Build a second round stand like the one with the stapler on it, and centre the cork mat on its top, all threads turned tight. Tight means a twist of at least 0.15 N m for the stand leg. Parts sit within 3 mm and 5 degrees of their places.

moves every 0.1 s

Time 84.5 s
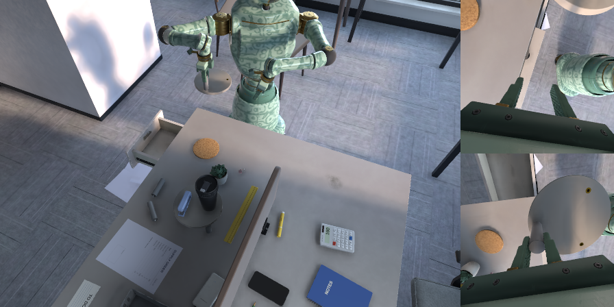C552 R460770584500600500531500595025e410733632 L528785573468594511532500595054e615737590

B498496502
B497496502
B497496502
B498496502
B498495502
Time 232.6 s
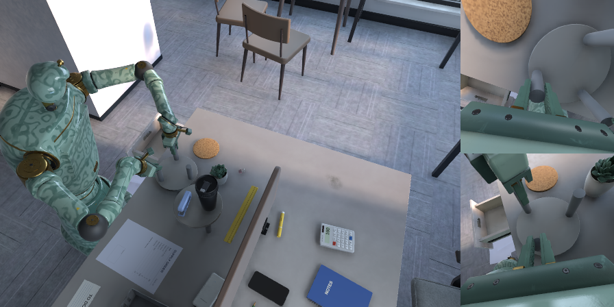C552 R415799461538576553581500442012e382746362 L426807492501600499476500403025e393732554

L500499501501555500500
L500499501501555500500
L500498501501555500500
L501498501501555500500
L501498502501555500500
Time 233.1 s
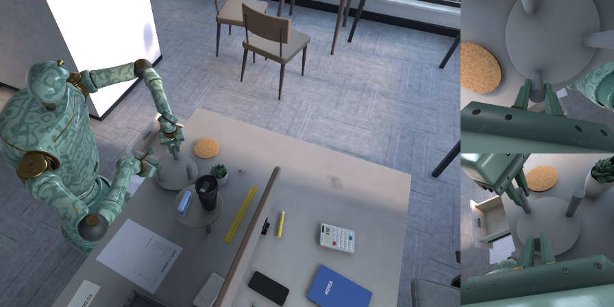C552 R415799461538575553581500442012e382746362 L425807492500600499404500471025e393729553

L501498502501555500500
L502498502501555499500
L502498502501555499500
L502498501501555499500
L502498501501555499500
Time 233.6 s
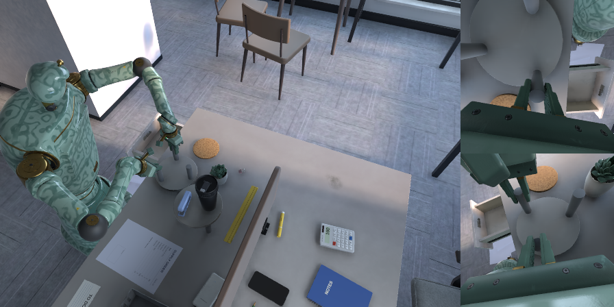C552 R415798461539575553581500442012e382747362 L425807492500600500433500574025e393726552

L503498501500555499500
L503498501500555499500
L503498501500556499500
L502498500500551499500
L502498500500532499500
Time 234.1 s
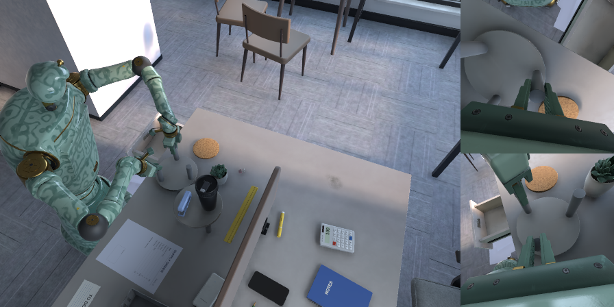C552 R415799461539575553581500441012e382747362 L425807492499600500527500596025e393724551

hold
L502498500500502499500
hold
L501498500500500499512
hold
